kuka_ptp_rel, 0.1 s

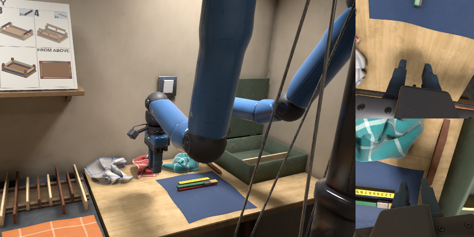R joints -15 22 66 -2 -87 -3, 550 -95 82, 1 -3 -100, 32 -95 4, 24. L joints -3 2 99 0 -101 -89, 446 198 117, 0 0 -100, -100 4 0, 30. Torso joints 816. Base. Camera -424 577 549, 85 -45 -26, -45 -89 5

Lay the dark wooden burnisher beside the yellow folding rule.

R: PTP_REL {A1 0.79, A2 0.84, A3 -1.46, A4 -0.17, A5 0.35, A6 3.08}
L: PTP_REL {A1 0.02, A2 0.03, A3 -0.05, A4 0.01, A5 0.01, A6 -0.02}
